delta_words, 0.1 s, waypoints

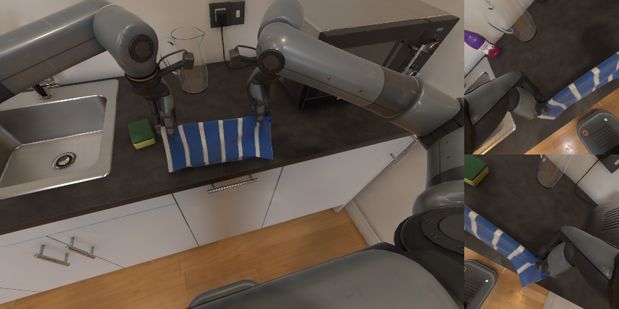R 69 373 411, 9 90 -42, -19 43 88, 0, tips 16 37 123, 24 50 125, 6 50 125, -13 47 121. L -152 372 363, 9 90 -43, 19 -44 -88, 0, tips 16 -39 124, 24 -51 125, 6 -50 126, -13 -48 121. Camera 516, 0 80 61, 100 0 0

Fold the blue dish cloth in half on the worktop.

R left 7 down 23 away 45 open 1t506539479i498475487m500488493r500500500 L left 7 down 23 away 45t507457475i498526486m500515492r500500500
